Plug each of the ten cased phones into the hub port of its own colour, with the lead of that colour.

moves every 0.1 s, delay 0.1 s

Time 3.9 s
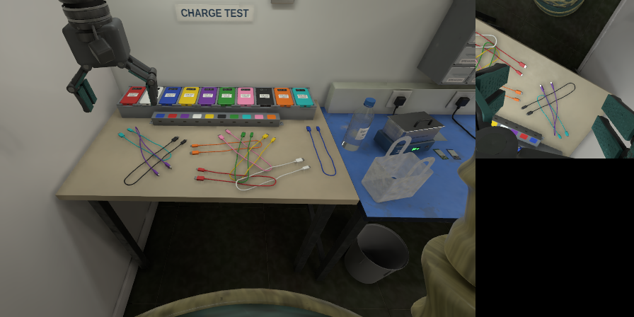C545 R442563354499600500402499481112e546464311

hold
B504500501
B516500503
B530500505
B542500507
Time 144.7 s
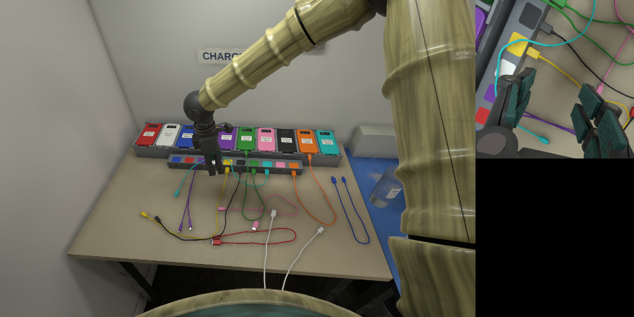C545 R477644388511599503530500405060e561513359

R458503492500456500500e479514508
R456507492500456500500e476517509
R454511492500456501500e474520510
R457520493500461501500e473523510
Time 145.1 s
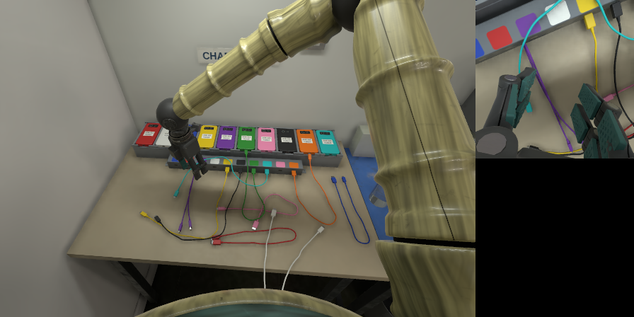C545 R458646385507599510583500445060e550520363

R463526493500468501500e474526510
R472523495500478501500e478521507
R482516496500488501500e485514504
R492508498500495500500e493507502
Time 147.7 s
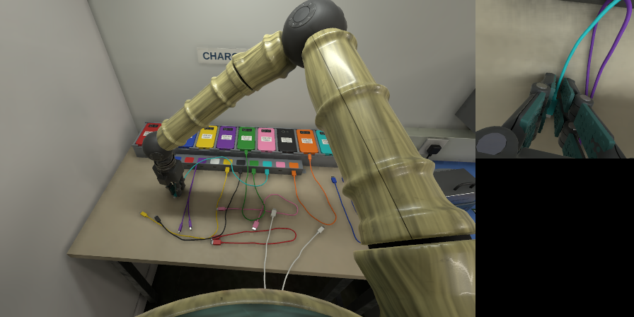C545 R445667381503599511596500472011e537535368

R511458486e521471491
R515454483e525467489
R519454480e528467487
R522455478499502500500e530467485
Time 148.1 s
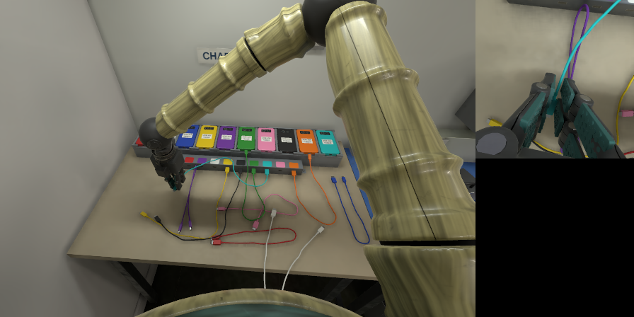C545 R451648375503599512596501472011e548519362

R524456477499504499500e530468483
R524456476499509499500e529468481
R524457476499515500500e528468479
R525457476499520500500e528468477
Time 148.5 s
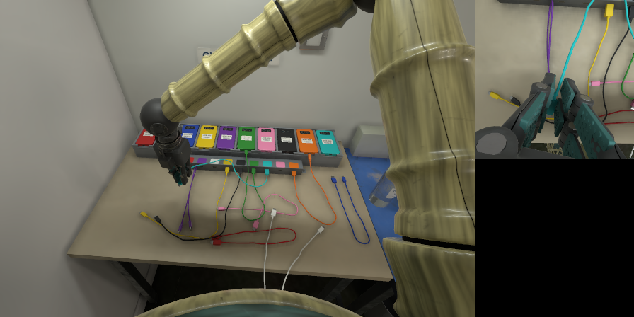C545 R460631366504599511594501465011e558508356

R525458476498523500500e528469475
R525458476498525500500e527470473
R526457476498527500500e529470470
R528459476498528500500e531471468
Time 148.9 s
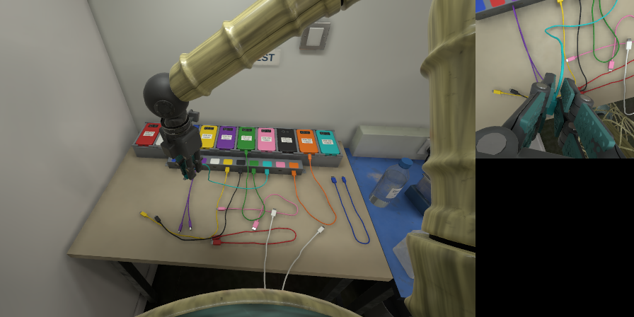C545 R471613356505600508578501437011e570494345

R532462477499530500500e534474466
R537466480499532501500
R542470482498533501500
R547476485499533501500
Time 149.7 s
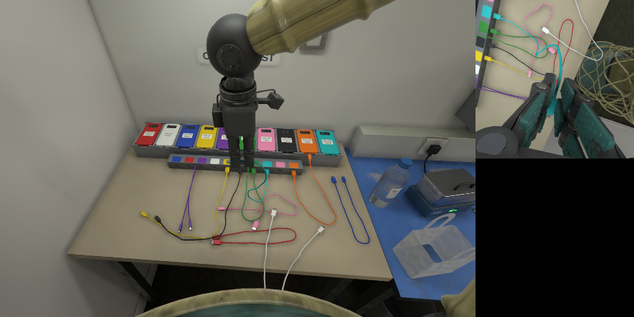C545 R506589340505600500494500400011e607478312

R555497495500535500500e545505457
R554499497501535500500e543508457
R554501500501534500500e542513460
R549506503500530500500e546528476
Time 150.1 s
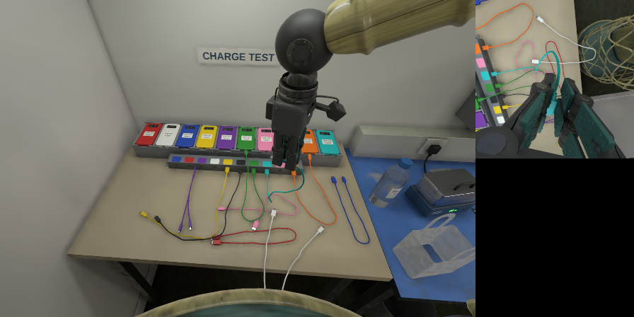C545 R530588339502600498445499417011e628481294

R543510507501526499500e552547492
R541515512501525499500e551556500
R541521517501527500500e545557500
R539526522501528499500e539559504
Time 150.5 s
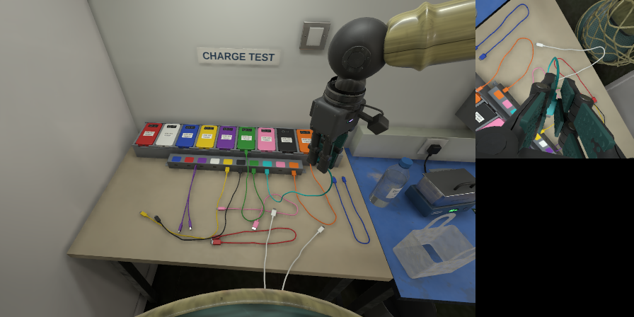C545 R551593342499600499413499450011e655506287

R534531527501527499500e534564510
R530535531501525499500e528566514
R528537532501523499500e522564514
R527537532502520499500e515553510
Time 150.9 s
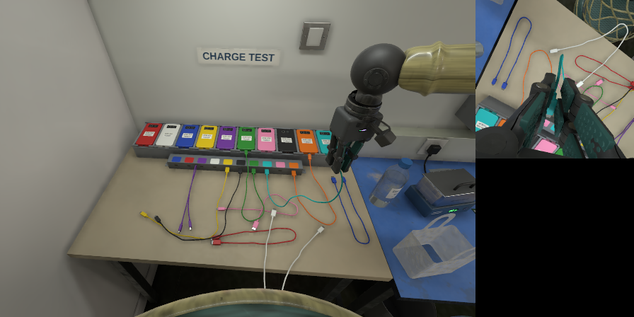C545 R564605352499600500402499483011e665527290

R526537532502516499500e508535507
R524536532501511499500
R524536533501505499500
R523536535
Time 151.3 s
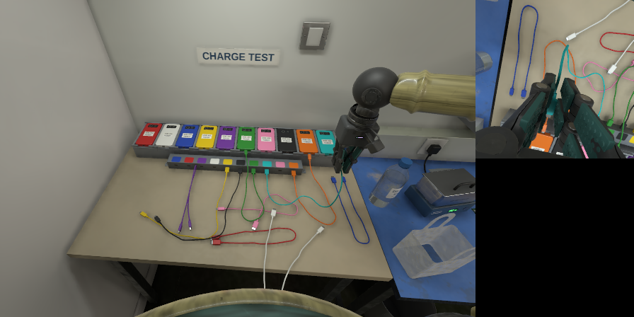C545 R577622368500600500400500507011e669544295

R522536536
R520535538
R518535539
R516534539
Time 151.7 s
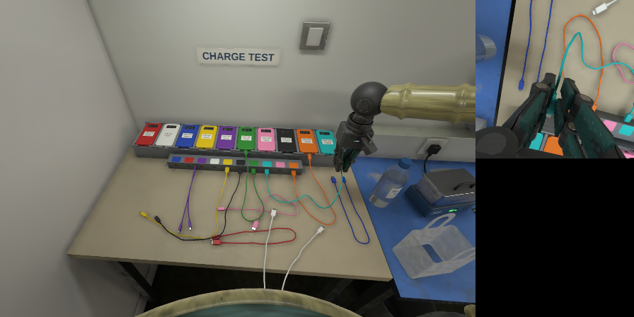C545 R586638384500600500400500508011e665542304

R514533538
R511529534
R506523526
R503514517
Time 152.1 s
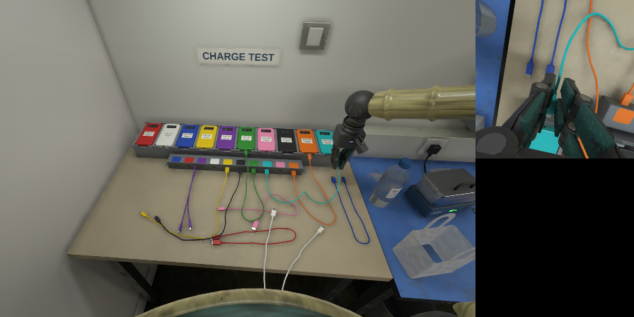C545 R591650398500600500400500508011e659541313

R501506510
R500501505
hold
hold
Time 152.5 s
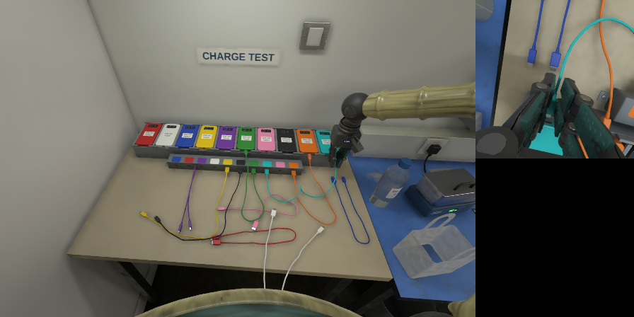C545 R592654403500600501400500508011e656540318

hold
hold
hold
R500499500
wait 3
R497499501
R495499503
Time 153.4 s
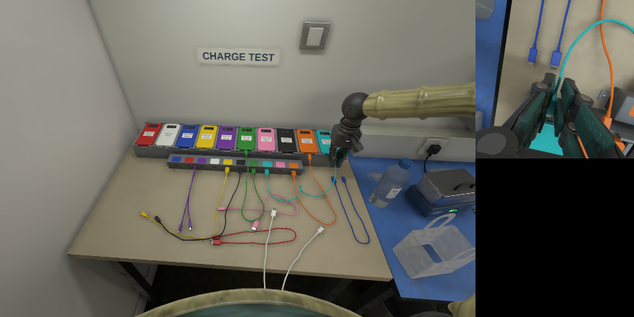C545 R592654403500600501400500508011e656540318

hold
R499500502
R500500502
R500499502
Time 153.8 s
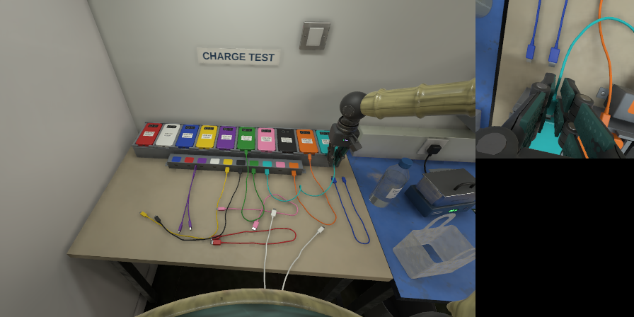C545 R591654405500600501400500508011e654540319

R499499503
R499499505
R500499505
R500499505
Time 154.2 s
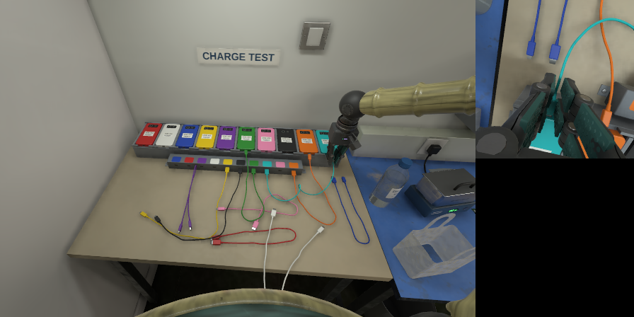C545 R591654406500600501400500508011e654539320

hold
hold
R500499503
R500499505
hold
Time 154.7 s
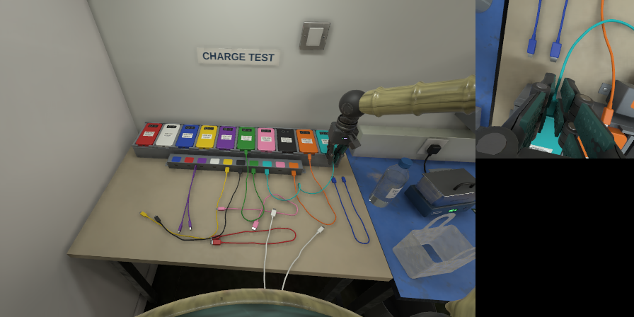C545 R591654407500600500400500508011e653539322

R500500506
R500500504
R500500502502500500515
R499500502e503504498
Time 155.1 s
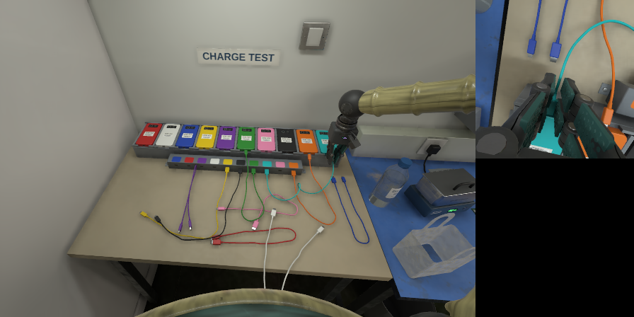C545 R591654407500600501400500508012e653539321

Re501503500
R500500499
hold
hold
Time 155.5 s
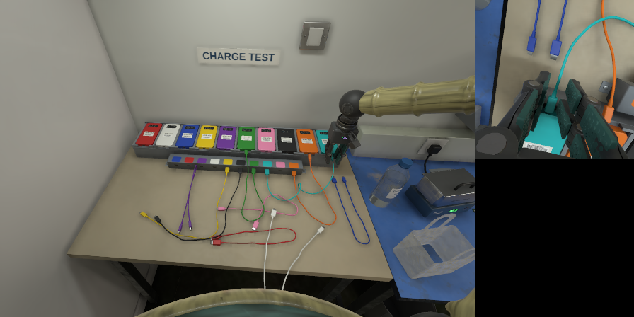C545 R591654407500600502400500508024e653540320

R500492499
R499484499499500500503
R496474500498500500500
R490470500497500500500e496490500
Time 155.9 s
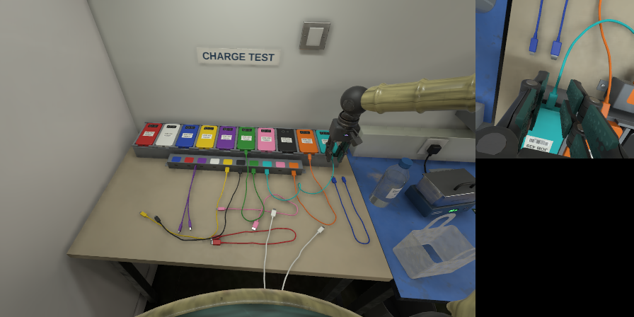C545 R591649407500600501400500508029e654539319

R476476501494500500500e485488513
R463487502492500500500e474486525
R458496503493500500500e470488529
R463501502495500500500e473493525
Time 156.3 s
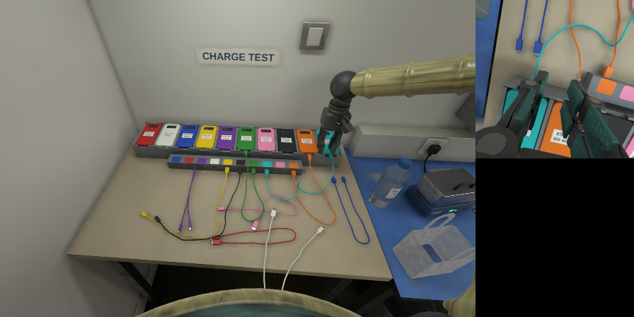C545 R577641408500600491400500508029e645532327

R476506500497500501500
R488510500
R496507500
R498502500500500500500
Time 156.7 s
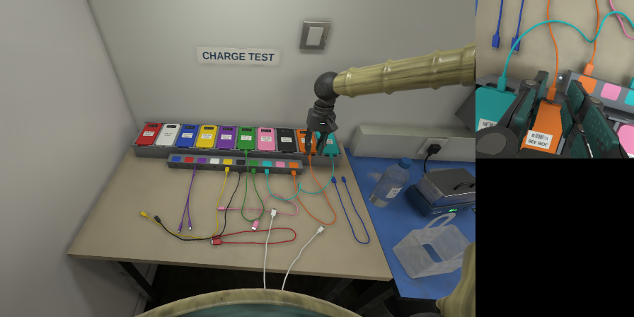C545 R570644408499599488400500508029e639532333

hold
hold
R501506498
R501513496501500500500
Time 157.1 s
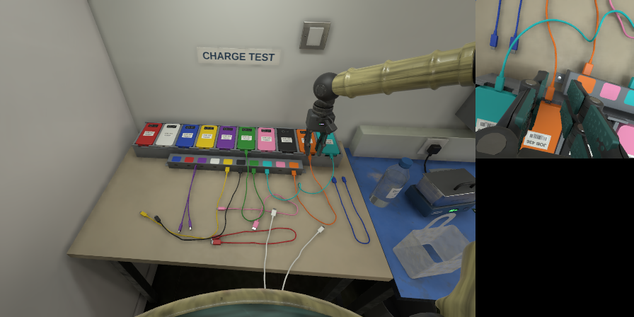C545 R570644408499599488400500508029e639532333

R500516496506500499500
R499515497510500499500e508503494
R499514497508500500500
R500514498504500500500
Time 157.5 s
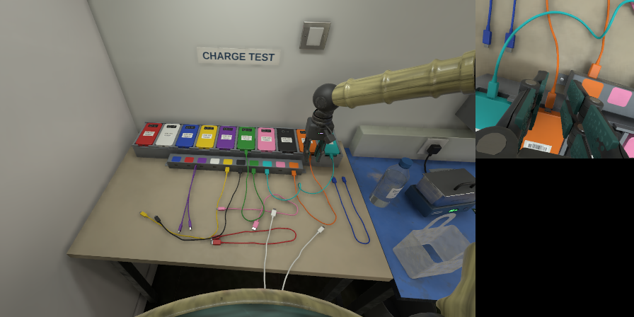C545 R570652407500600498400500508029e641534332

R500509500502500500500
hold
hold
R499499499500500500471
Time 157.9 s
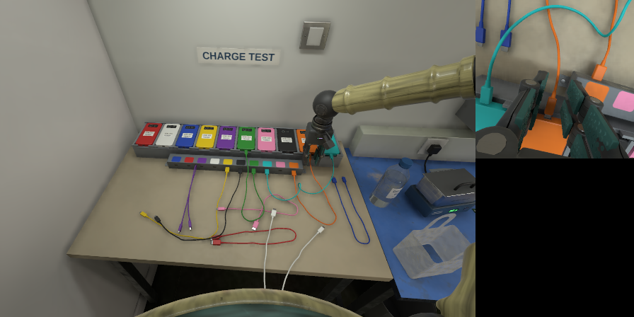C545 R570654407500600500400500508029e641534332

R499500500
hold
hold
R500499500499500500500
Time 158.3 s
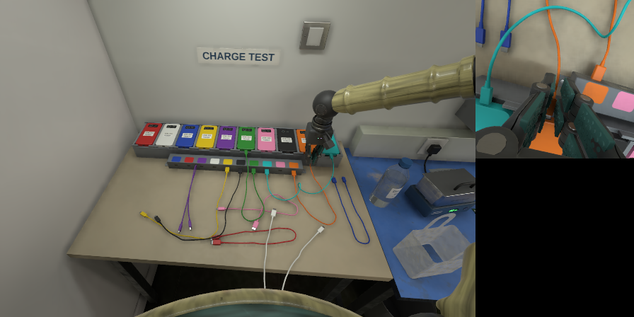C545 R570654407500600500400500508011e641534332

R500497501493500500500
R500496502487500501500
R499495503484501501500
R499495503485501501500
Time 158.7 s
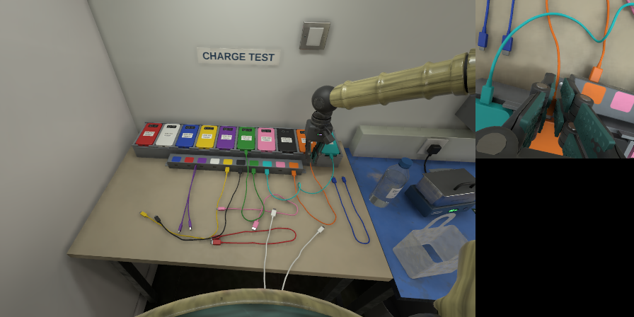C545 R571653407498599483400500508011e637535337

R499497504491500500500
R500499505497500500500
R501500507e498504504
R501500509e498503503
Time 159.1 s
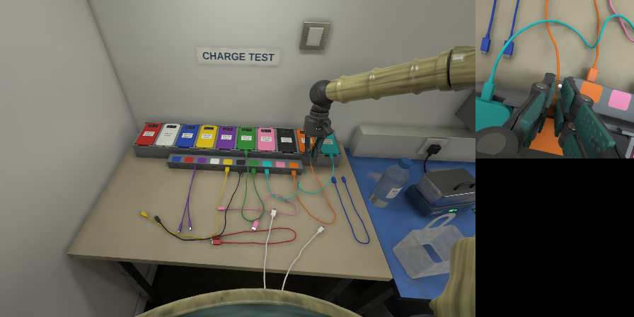C545 R571652409498597474400500508011e634537341

R501500509e498502502
hold
R501501505
R501501502503500500515
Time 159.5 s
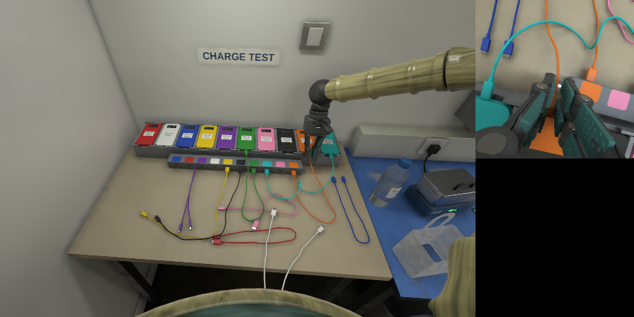C545 R570652410498596473400500508011e633538341

R501501501
hold
R501500502502501499500
hold
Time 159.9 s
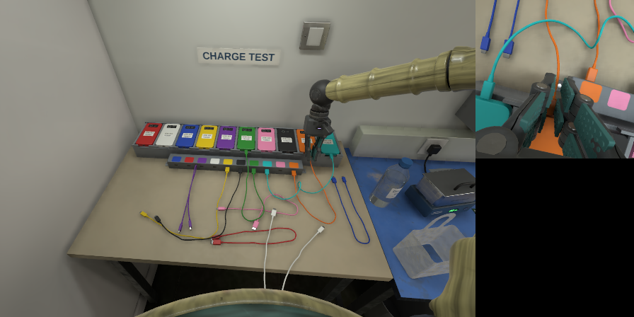C545 R571652409498597474400500508011e634537340

R500500502
hold
hold
R500500500500500500500
